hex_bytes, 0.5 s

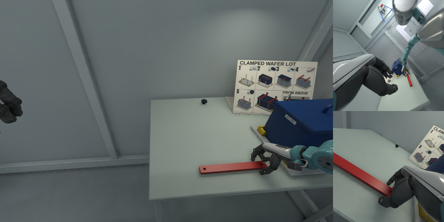R 353 493 326, -26 97 -2, -8 0 100, 26, tips 15 18 124, 15 76 125, 6 44 74. L -265 147 171, 56 82 10, -80 57 -16, 34, tips 15 -23 124, 21 -71 125, 4 -72 125. Base. Head 0 36. Camera 1228, 0 59 81, 100 0 0

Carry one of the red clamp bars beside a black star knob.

800800800800800800D5980383C8018037C3801800800800800800800800800800A52800800800800800800800800800800800800800800
